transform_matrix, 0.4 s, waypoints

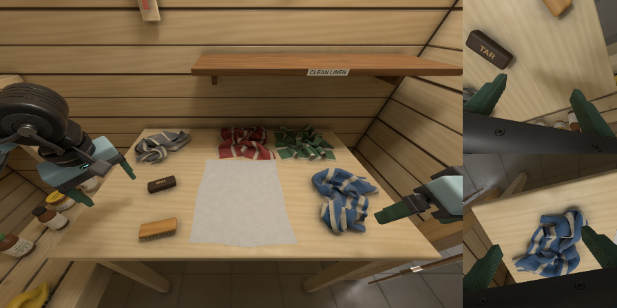R 364 -352 936, 18 -1 -98, 0 100 -1, 110. L 454 296 910, 10 4 -99, -75 66 -5, 89. Base. Head 0 42. Camera 226 0 1224, 74 0 -67, 0 -100 0
right matrix: -0.984 -0.002 0.179 0.364 -0.003 1.000 -0.005 -0.352 -0.179 -0.006 -0.984 0.936; gripper: 0.110
left matrix: -0.652 -0.751 0.104 0.454 -0.752 0.658 0.039 0.296 -0.098 -0.053 -0.994 0.910; gripper: 0.089
base: 0.000 0.000 0.000
head: -0.002 0.732

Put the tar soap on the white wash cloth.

right matrix: -0.984 -0.002 0.178 0.364 -0.003 1.000 -0.005 -0.352 -0.178 -0.006 -0.984 0.936
left matrix: -0.407 -0.910 0.075 0.478 -0.911 0.411 0.039 0.278 -0.066 -0.053 -0.996 0.901
head: -0.004 0.732
